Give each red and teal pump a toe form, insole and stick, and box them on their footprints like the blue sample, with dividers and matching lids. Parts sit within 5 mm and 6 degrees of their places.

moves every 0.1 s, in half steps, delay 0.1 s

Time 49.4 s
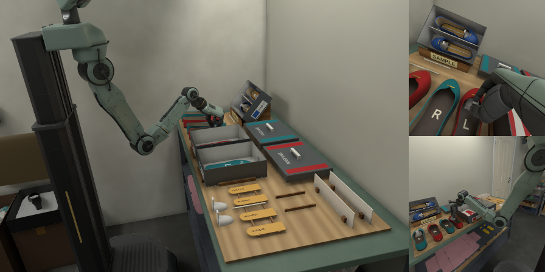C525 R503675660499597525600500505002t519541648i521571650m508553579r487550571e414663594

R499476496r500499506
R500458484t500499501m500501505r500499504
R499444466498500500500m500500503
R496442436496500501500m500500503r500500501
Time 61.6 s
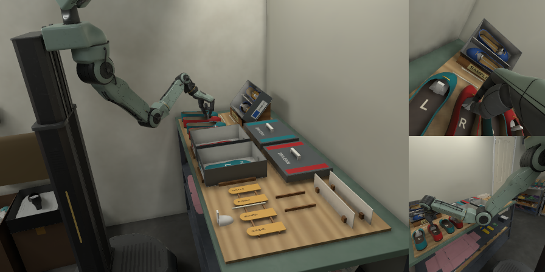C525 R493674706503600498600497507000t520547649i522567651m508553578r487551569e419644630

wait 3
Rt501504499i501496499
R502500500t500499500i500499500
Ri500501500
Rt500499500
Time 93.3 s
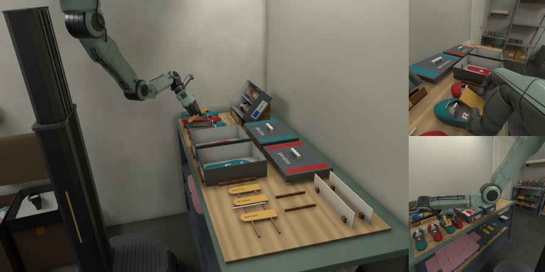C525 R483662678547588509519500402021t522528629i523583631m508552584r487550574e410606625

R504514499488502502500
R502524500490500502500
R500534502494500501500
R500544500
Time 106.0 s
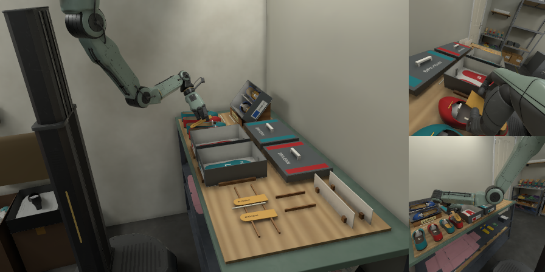C525 R492663658536593506517499401021t522528629i523584630m508553583r487550574e414611614

hold
R502510502496498499500
R503522504493498497500
R501536504495500497500
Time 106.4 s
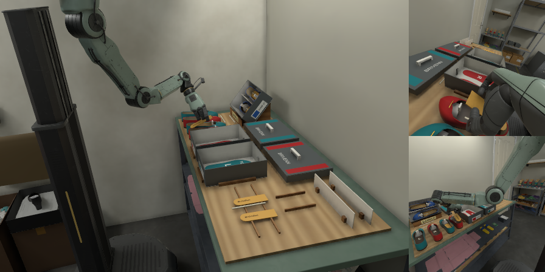C525 R492665659536593504518498402021t522528629i523584630m508553583r487550574e414611615

R500546502
R500548500
R500542498
R500530500
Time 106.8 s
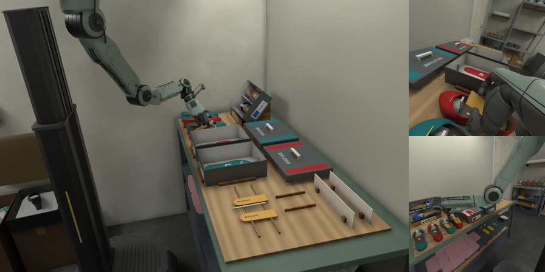C525 R493674659537593503518496402021t522528629i523584630m508553583r487550574e415610616

R500518500
R500508500
hold
hold
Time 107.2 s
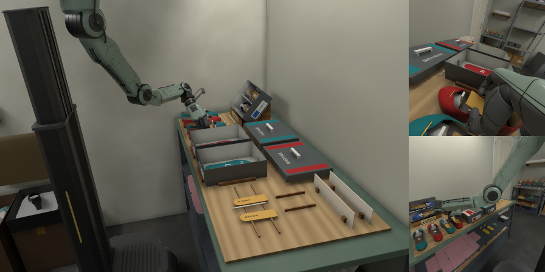C525 R493678659537593503518496402021t522528629i523584630m508553583r487550574e415609617

Rt500501499i500497499
Rt500501500i500499500
Rt500499500i500501500
hold
Rt500498500i500502500
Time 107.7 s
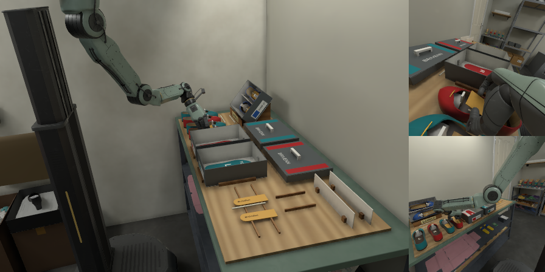C525 R493678659537593503518496402022t522528629i523584631m508553583r487550574e415609617

Rt500497500i500503500m500500503r500499503
Rt500498500m500500505r500499504
Rm500500505r500499504
R498500500m500500504r500500503
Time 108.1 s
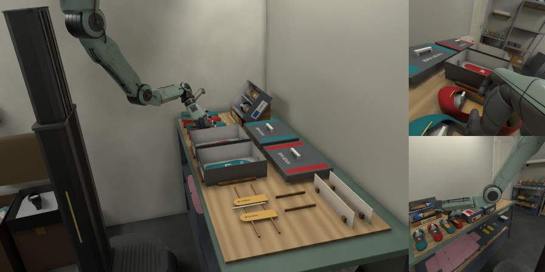C525 R493678659537593503518496402026t522525629i522587631m508552586r487549577e415609617

R494490501500494500500
R488480502500486500500
R476470502498474502500
R466464501499464504500
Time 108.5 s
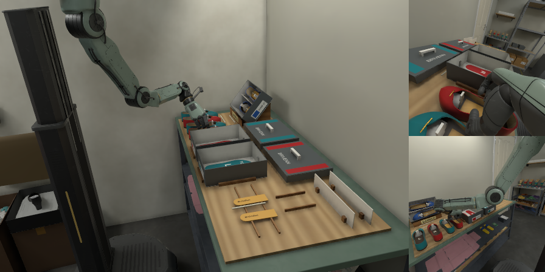C525 R491675660537593506525496403026t522525629i522587631m508552589r487549579e413611614

R460462502498458502500
R458464504498452502500
R457470507498450502500
R458476506498452502500
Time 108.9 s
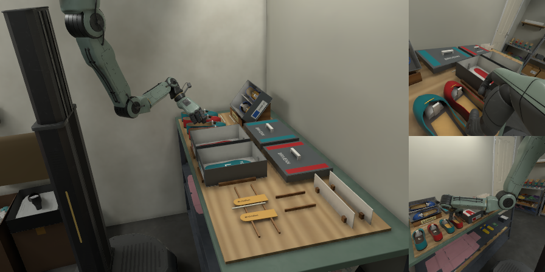C525 R482667661530594516556496417026t522525629i522587631m508552589r487549579e403619602

R464482505498460502500
R476486504498472502500
R486492502500484502500
hold
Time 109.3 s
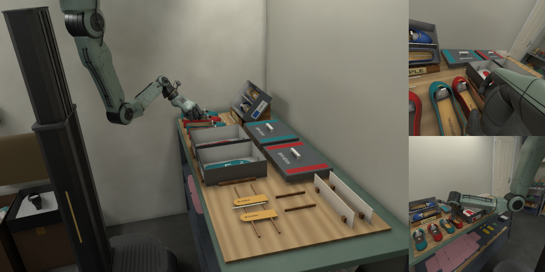C525 R474663662523595522576497435026t522525629i522587631m508552589r487549579e395622591

R500500500500498500500
hold
R500500500
B500500499
B500500494
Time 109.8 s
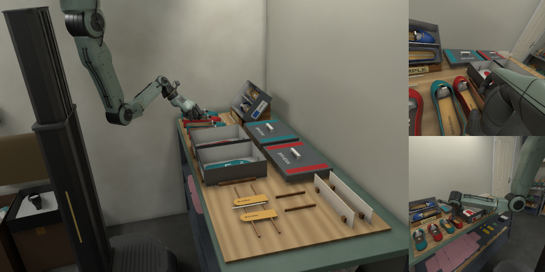C525 R474663662523595522577496436026t522525629i522587631m508552589r487549579e395622590

B500500487
B500500480
B500500473
B500500467
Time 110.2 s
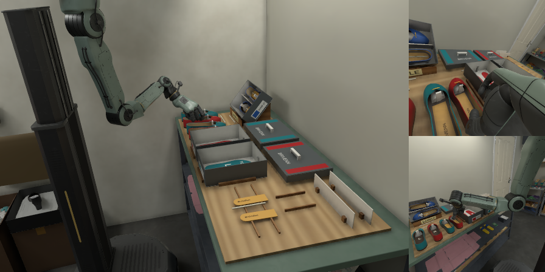C525 R478663657524595521574496433026t522525629i522587631m508552589r487549579e396622589

R502500498 B500500461
B500500456
B500500451
B500500446
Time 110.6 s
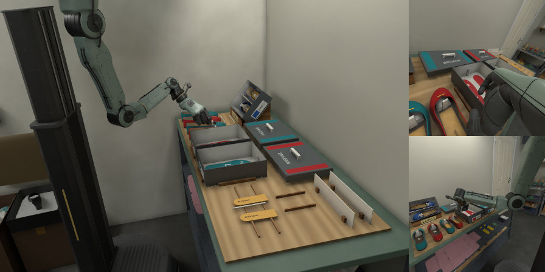C525 R490663640527595518563496423026t522525629i522587631m508552589r487549579e399623584

B500500442
B500500439
B500500436
B500500434
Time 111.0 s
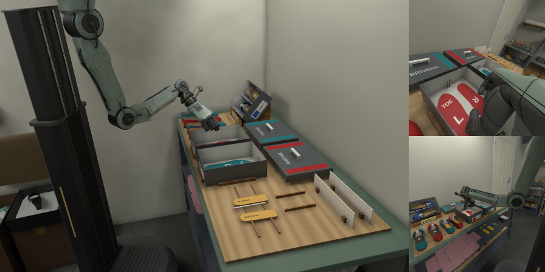C525 R500664619529595513550497414026t522525629i522587631m508552589r487549579e400623580

B500500433
B500500432
B500500432
B500500433
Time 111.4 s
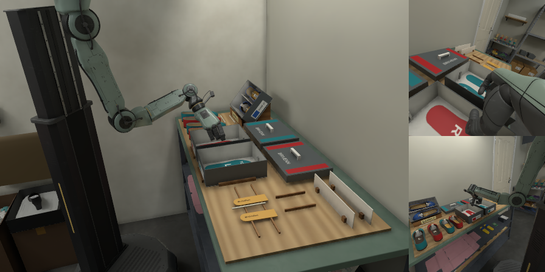C525 R507664590531595507531497405026t522525629i522587631m508552589r487549579e402623572

B500500435
B500500436
B500500439
B500500443
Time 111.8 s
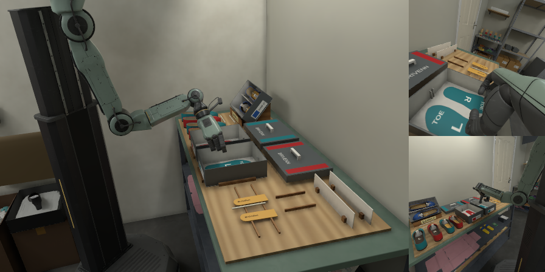C525 R508664558532595500510497401026t522525629i522587631m508552589r487549579e402623563

B500500447
B500500451
B500500456
B500500461
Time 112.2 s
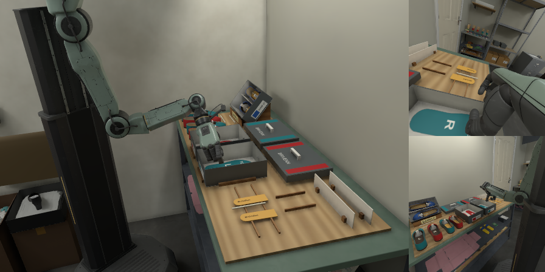C525 R505663537532595495494497400026t522525629i522587631m508552589r487549579e400623558

B500500467
B500500474
R500500502 B500500481
B500500487
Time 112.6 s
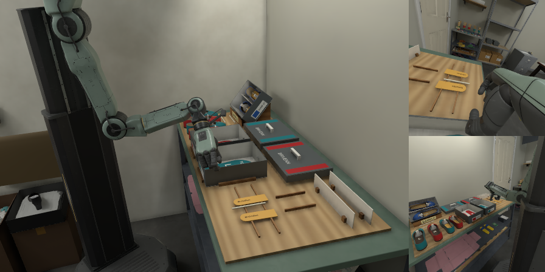C525 R502664525531595492486497401026t522525629i522587631m508552589r487549579e399623555

B500500493
B504500495
B512500491
R502500500 B522500481
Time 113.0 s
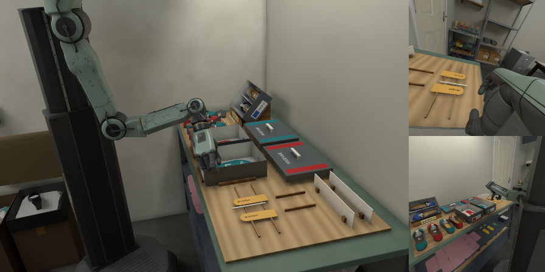C525 R502663522531595491484496401026t522525629i522587631m508552589r487549579e399623554

R503502495 B532499472
B541499464
R501502494 B549498459
B554498453
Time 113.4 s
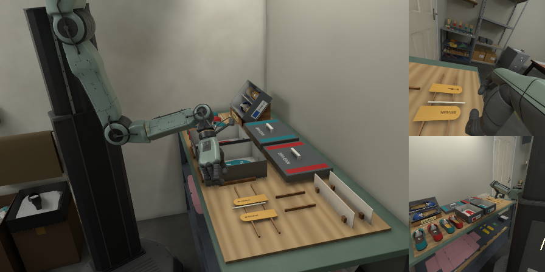C525 R506663498530595489475496403026t522525629i522587631m508552589r487549579e406622541

B557497451
B558497450
B557497452
B554498455
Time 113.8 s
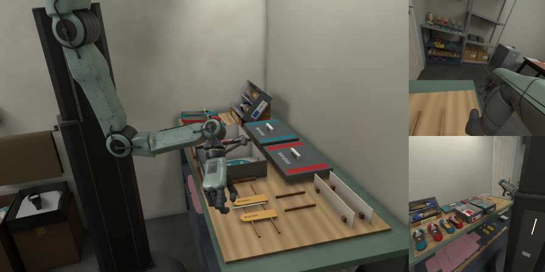C525 R508664456528595484461497408026t522525629i522587631m508552589r487549579e416622515

B549498459
B542498463
B534499471
B524499481
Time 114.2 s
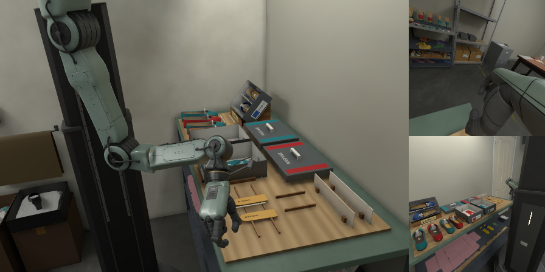C525 R505664420526595481449497414026t522525629i522587631m508552589r487549579e422622488

B514499488
R501498506
hold
hold
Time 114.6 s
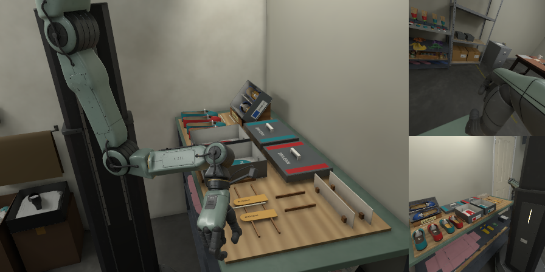C525 R505664415525595481447497415026t522525629i522587631m508552589r487549579e423622484

hold
hold
hold
hold
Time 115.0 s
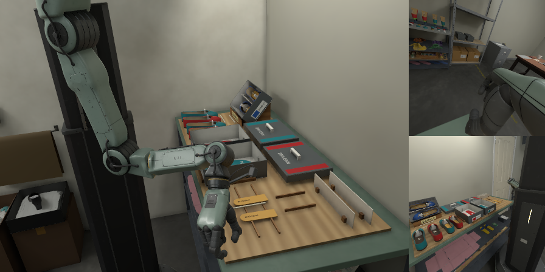C525 R505664415525595480447497415026t522525629i522587631m508552589r487549579e422622484

hold
R501498506500490500500t500498500i500502500 B500500500
R503500510500480502500
R504500516502468502500
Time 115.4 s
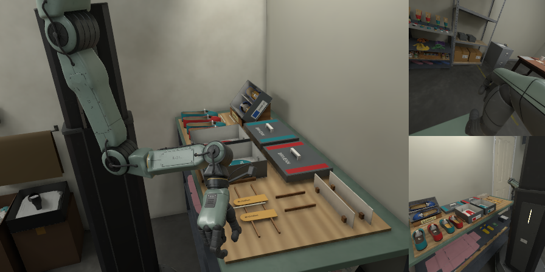C525 R505663416526595482454496412028t522524629i522589631m508552589r487549579e420623485

R508500523502456502500
R510502529501444504500
R511506533501438506500
R511510535501434504500
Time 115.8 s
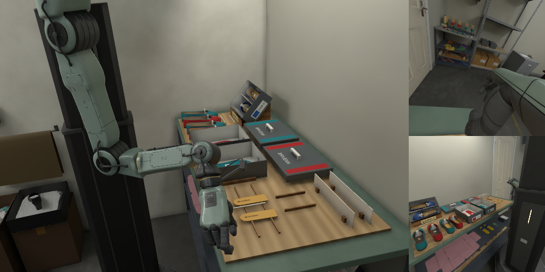C525 R507664422527596493486497401029t522523629i522589631m508552589r487549579e413624487

R513512534501430504500
R513510534501432504500
R513510532499436504500
R513512532498438502500
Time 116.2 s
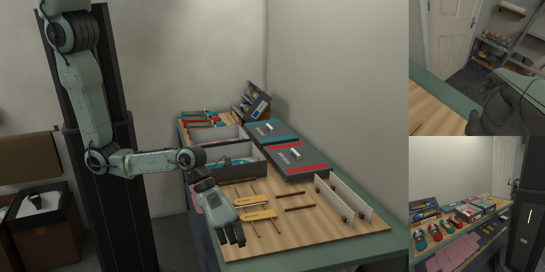C525 R510667431522597507542497409029t522523629i522589631m508552589r487549579e404625490

R515512532498440502500
R515510532499440504500
R513510532499438504500
R515510534498438502500
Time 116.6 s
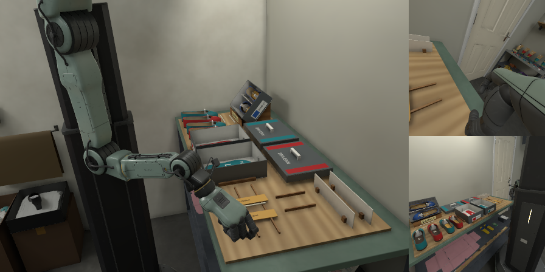C525 R513669439514598514578498438029t522523629i522589631m508552589r487549579e405625490

R516512536496436503500
R516512536496434503500
R516512538496432501500
R516512540496428501500
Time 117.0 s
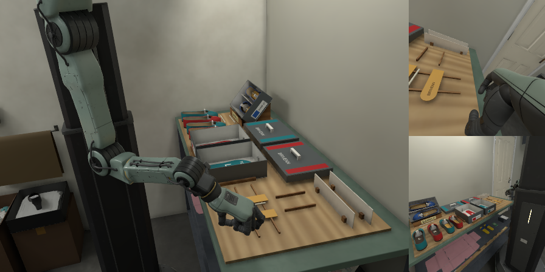C525 R516671446506599515597498476029t522523629i522589631m508552589r487549579e409624487

R517512542496426501500
R517514542496426501500
R517514542496426501500
R515512544496426499500
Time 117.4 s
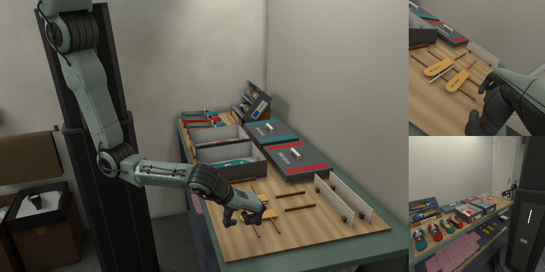C525 R519675456498599510593498538029t522523629i522589631m508552589r487549579e421622479

R515512544496426499500
R515512542496426499500
R515512542497426496500
R515512544497426496500
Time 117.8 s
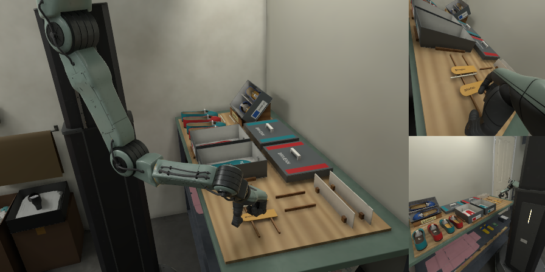C525 R522677464496600505564499577029t522523629i522589631m508552589r487549579e431619475

R515512542497428496500
R512514541497430496500
R512518539499434496500
R511522533499442496500
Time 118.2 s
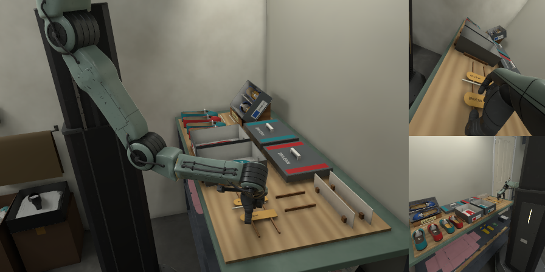C525 R525681473498600500514500599029t522523629i522589631m508552589r487549579e446613473

R508522525499456496500
R505520517501470496500
R502514510502484498500
R500506502500494500500
